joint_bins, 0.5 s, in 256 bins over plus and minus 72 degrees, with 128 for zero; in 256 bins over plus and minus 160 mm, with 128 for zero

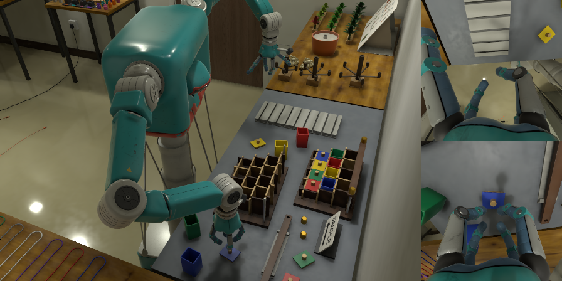R joints 9 72 -41 120 -123 74 -66, 282 -398 78, -1 -1 -100, 36 -93 1, 30, tips 0 -22 123, 22 0 123, 0 22 123, -22 0 123. L joints 75 93 -95 129 -94 64 -10, 325 385 229, -1 0 -100, 48 -88 0, 23, tips 0 18 123, 96 0 108, 0 -18 123, -92 0 112. Torso joints 531. Base. Camera 434 -1110 1045, -19 76 -62, 98 21 -5

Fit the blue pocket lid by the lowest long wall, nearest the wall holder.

128 127 127 127 127 128 128 60 128 128 128 128 128 128 128 128 128 128 128 128 128 128 128 128 128 128 128 46 128 128 128 128 128 128 128 128 128 128 128 128 128 128 128 128
